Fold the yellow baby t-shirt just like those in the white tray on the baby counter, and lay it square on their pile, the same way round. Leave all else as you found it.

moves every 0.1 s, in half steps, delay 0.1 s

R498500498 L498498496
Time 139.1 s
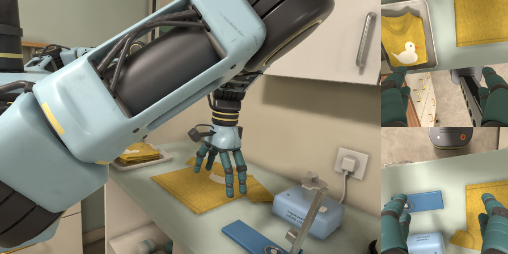C514 R521564386500600500449500586112t519434631i519566631m481566631r481434631e514485313 L459548461500600500551500414112t519566631i519434631m481434631r481566631e384507465

B503504503
B511513511
R500498500 B522526521
B530537530
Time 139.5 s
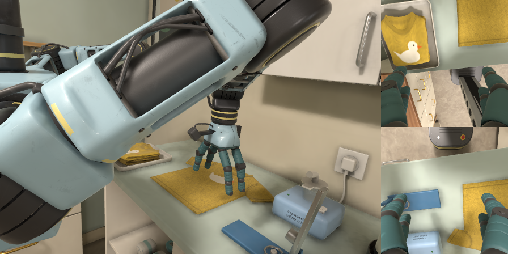C514 R521564390500600501447499585112t519434631i519566631m481566631r481434631e515485317 L457547464500600501553501415112t519566631i519434631m481434631r481566631e383507468

B533542533
B532540532
B526532526
L497492486 B517520517
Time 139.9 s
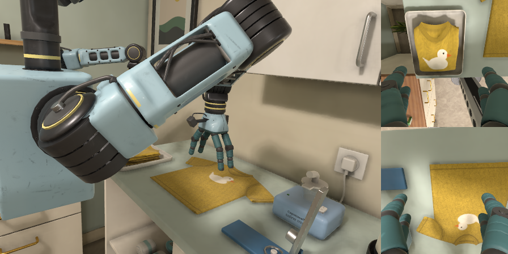C514 R519564424500600499440501580112t519434631i519566631m481566631r481434631e519485346 L448549492500600499560500420112t519566631i519434631m481434631r481566631e374507484

hold
R501498484
hold
hold
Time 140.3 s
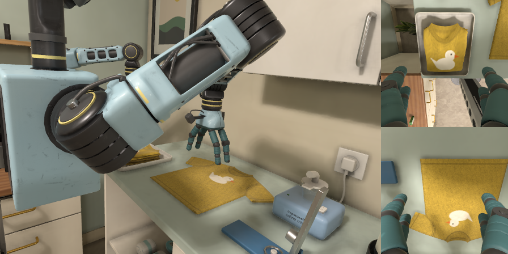C514 R518564427500600500438500579112t519434631i519566631m481566631r481434631e520485354 L446548494500600500562500421112t519566631i519434631m481434631r481566631e371507490

hold
hold
hold
hold
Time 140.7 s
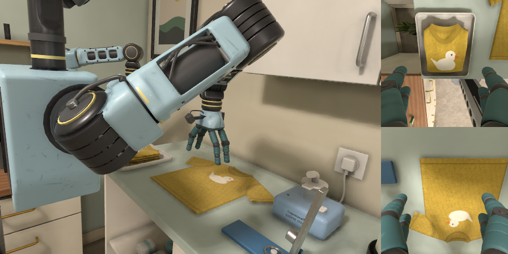C514 R518564429500600499438500579112t519434631i519566631m481566631r481434631e520485355 L446549495500600500562500421112t519566631i519434631m481434631r481566631e371507489

hold
hold
hold
R498500496500494500500t500503500i500497500m500497500r500503500 L507500493500506500500t500497500i500503500m500503500r500497500
